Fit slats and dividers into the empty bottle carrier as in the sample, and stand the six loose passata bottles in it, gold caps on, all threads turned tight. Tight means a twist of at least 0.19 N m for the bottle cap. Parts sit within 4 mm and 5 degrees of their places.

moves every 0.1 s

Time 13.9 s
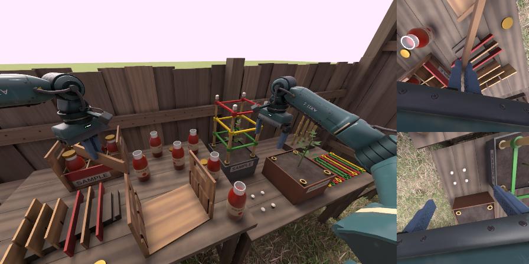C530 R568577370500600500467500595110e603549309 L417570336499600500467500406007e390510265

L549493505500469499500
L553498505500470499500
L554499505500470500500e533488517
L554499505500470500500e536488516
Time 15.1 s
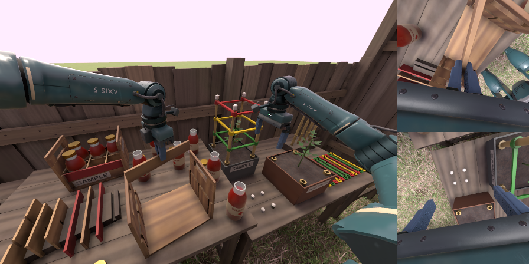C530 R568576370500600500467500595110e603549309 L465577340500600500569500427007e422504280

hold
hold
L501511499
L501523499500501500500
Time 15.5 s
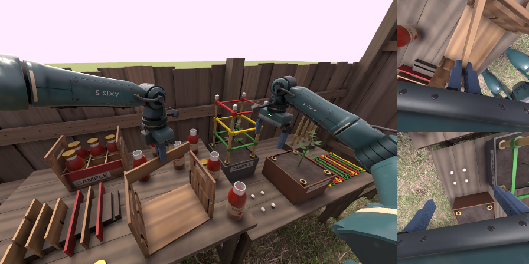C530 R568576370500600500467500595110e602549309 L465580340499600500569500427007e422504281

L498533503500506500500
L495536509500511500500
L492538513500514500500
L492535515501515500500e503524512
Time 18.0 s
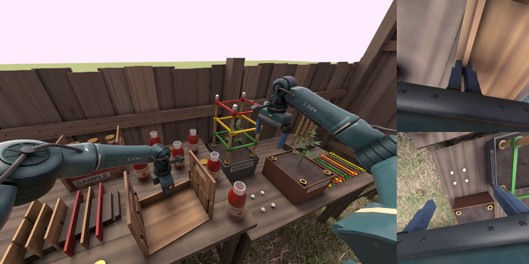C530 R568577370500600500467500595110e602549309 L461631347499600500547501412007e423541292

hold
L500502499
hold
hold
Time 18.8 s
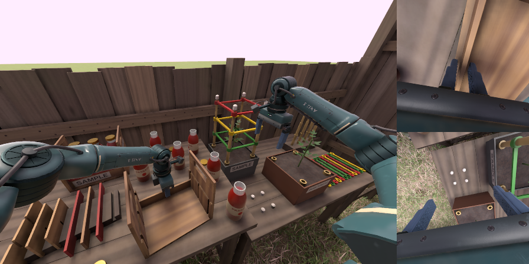C530 R568577370500600500467500595110e603549309 L461632346500600500547500412025e423542292

L500498500
L500489501
L500477501
L500463500
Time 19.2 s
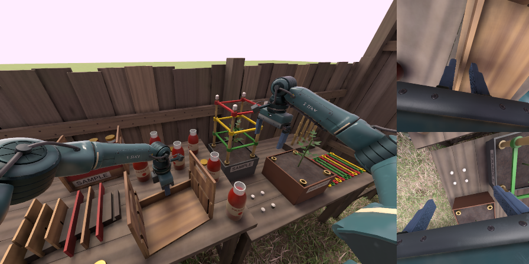C530 R568577370500600500467500595110e603549309 L461627347499600500547500412026e422539292

L501454500
L500448500500499500500
L500447500500497500500
L500446500500490500500
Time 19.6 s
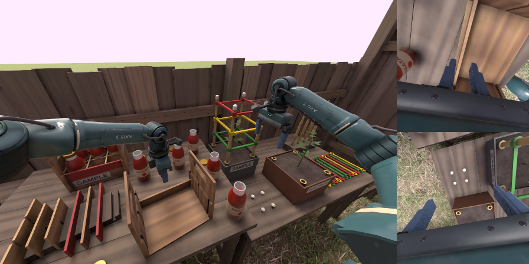C530 R568577370500600500467500595110e602549309 L461606346499600501549501413026e419526289

L500447500500482500500e502468491
L496448499500476500500
L490451497500474500503
L477460493499472500500
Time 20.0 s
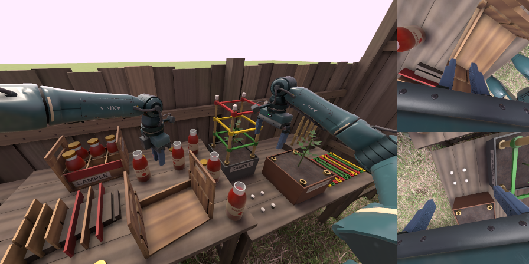C530 R568577370500600500467500595110e602549309 L459584346499600501574501433026e418513284

L464473489499471500506
L455487487500472500500
L451496485500475500503
L449500485500476500500e469491476
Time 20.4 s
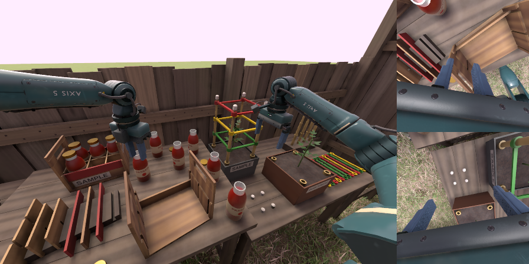C530 R568577370500600500467500595110e602549309 L441576341499600500595501468035e406506275

L449501485500476500503e470495476
L448500484500476500500e466503476
L448500484499476500503e466508476
L449501485499476500500e468511477
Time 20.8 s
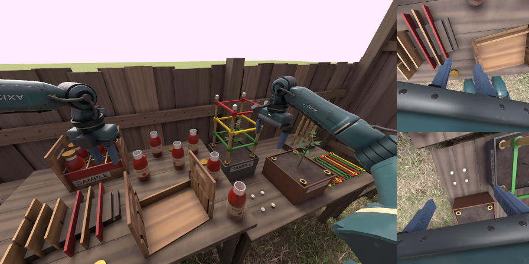C530 R568577370500600500467500595110e603549309 L419576334500600500600500504041e392507265

L450503485500476500504e471512477
L451510485500478500500e472516478
L454519486500479500500e475520481
L463532489500483501500e481521487
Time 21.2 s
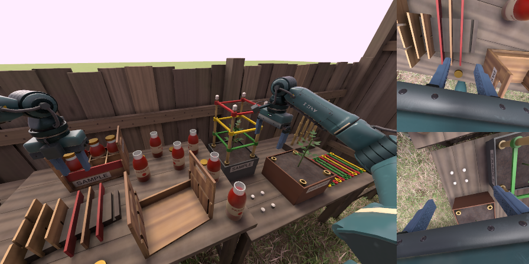C530 R568577370500600500467500595110e603549309 L398580328500600501593499537045e380514255

L473542492500487501500e484527493
L484547495500492500500e488529499
L491547497500496500500e494523503
L497536499
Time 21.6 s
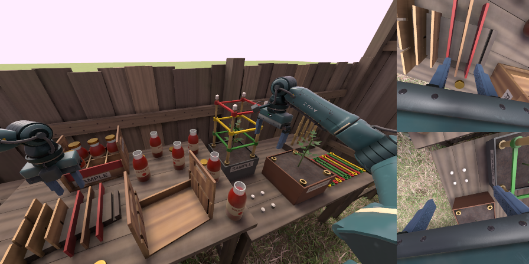C530 R569577370500600500467500595110e603549309 L390599325500600500587500550045e375524254

L500525500
L500512500500500500500
L500504500
hold
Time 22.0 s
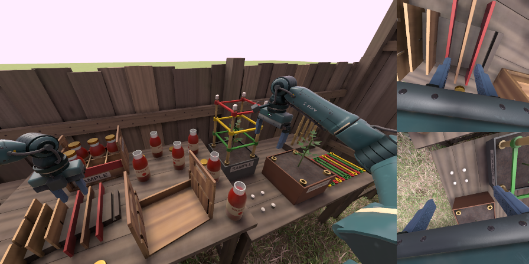C530 R568576370500600500467500595110e602549309 L390606325500600500587500550045e375527255

hold
L500510500500500500494
L500522500500500500482
L500533500
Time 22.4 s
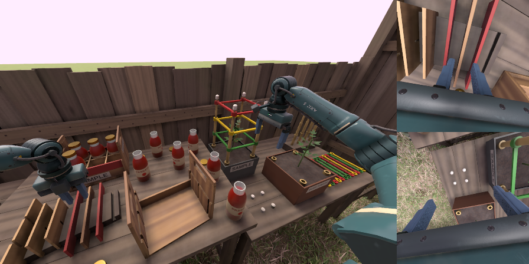C530 R568576370500600500467500595110e602549309 L390612325500600500587500550027e375529256

L500537499500500500494e499522505
L500535499e499523504
L500529500
L500525500
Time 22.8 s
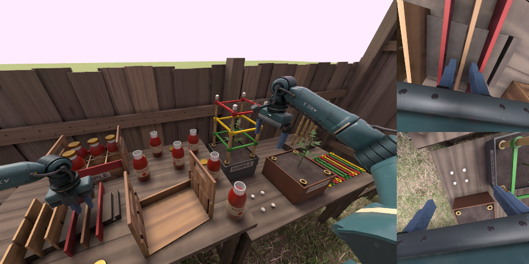C530 R568577370500600500467500595110e603549309 L390626325500600500587500550026e375538259

L500521500
L500512500
hold
L500500500
L500500500500500501474
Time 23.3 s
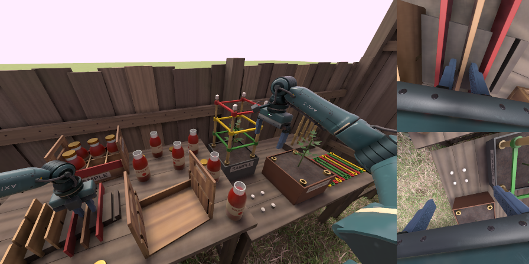C530 R568577370500600500467500595110e602549309 L390631325500600500587500550026e375541260

hold
L500500500500500500500
hold
hold
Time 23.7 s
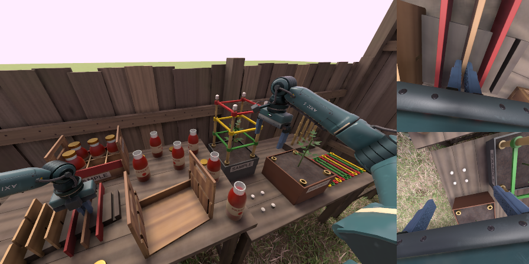C530 R568577370500600500467500595110e602549309 L390631325499600500587500550007e375541260

hold
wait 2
L500488500
L500476500
L501462500
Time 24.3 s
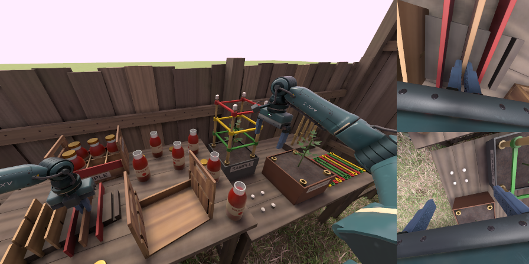C530 R568577370500600500467500595110e603549309 L390626325499600500587500550007e375538259

L500453500
L500447501
L500446500
L501445500e501476492
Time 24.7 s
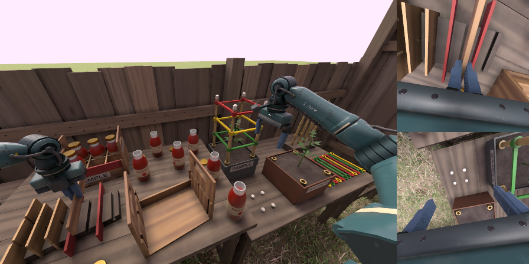C530 R568577370500600500467500595110e602549309 L390604325499600501587500550007e373529254

L504445500500502500500e503476494
L511447500500505500500e505477496
L518451499500508500500
L530459498499513500500
